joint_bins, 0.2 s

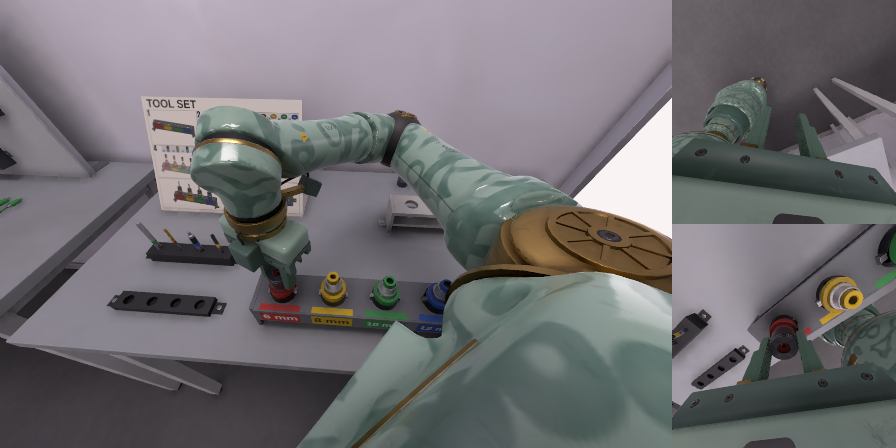R joints 92 39 -71 133 -132 130 122, 352 -133 990, 0 1 -100, -97 -26 0, 35. L joints 151 95 -114 133 -133 146 -110, 308 399 1052, 0 0 -100, 100 -6 0, 35. Torso joints 274. Base. Head -46 46. Camera 149 -58 1310, 49 -50 -72, -72 -70 0

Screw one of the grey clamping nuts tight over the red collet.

128 128 128 128 128 128 128 127 128 128 128 128 128 128 128 82 128 128 128 128 128 128
